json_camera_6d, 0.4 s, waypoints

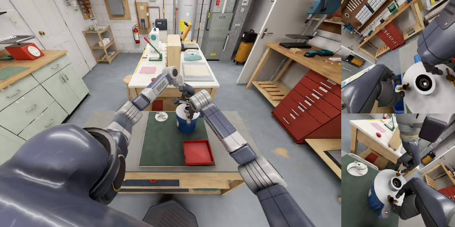R 121 11 673, 0 69 72, 18 -71 68, 8, tips 15 30 124, 15 64 126, 6 44 68, -10 41 61, -21 40 55. L 112 -84 765, 0 69 72, -95 22 -20, 9, tips 15 -30 125, 15 -64 126, 6 -43 68, -10 -41 61, -22 -40 55. Base. Head 31 46. Camera 687, 0 -69 -72
{"right": {"position": [0.121, 0.011, 0.673], "rotation": [-0.984, -0.129, 0.121, 0.177, -0.710, 0.682], "gripper": 0.008, "thumb": [0.015, 0.030, 0.124], "index": [0.015, 0.064, 0.126], "middle": [0.006, 0.044, 0.068], "ring": [-0.010, 0.041, 0.061], "little": [-0.021, 0.040, 0.055]}, "left": {"position": [0.112, -0.084, 0.765], "rotation": [0.298, 0.689, -0.661, -0.955, 0.217, -0.205], "gripper": 0.009, "thumb": [0.015, -0.030, 0.125], "index": [0.015, -0.064, 0.126], "middle": [0.006, -0.043, 0.068], "ring": [-0.010, -0.041, 0.061], "little": [-0.022, -0.040, 0.055]}, "base": [0.000, 0.000, 0.000], "head": [0.549, 0.802]}

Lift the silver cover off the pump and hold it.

{"right": {"position": [0.121, 0.003, 0.667], "rotation": [-0.984, -0.129, 0.121, 0.177, -0.710, 0.682], "gripper": 0.009, "thumb": [0.015, 0.030, 0.124], "index": [0.015, 0.064, 0.126], "middle": [0.006, 0.042, 0.072], "ring": [-0.010, 0.041, 0.063], "little": [-0.021, 0.040, 0.058]}, "left": {"position": [0.109, -0.092, 0.756], "rotation": [0.298, 0.689, -0.661, -0.955, 0.217, -0.205], "gripper": 0.015, "thumb": [0.015, -0.023, 0.125], "index": [0.015, -0.071, 0.126], "middle": [0.006, -0.043, 0.071], "ring": [-0.010, -0.041, 0.064], "little": [-0.022, -0.039, 0.058]}, "base": [0.000, 0.000, 0.000], "head": [0.548, 0.802]}
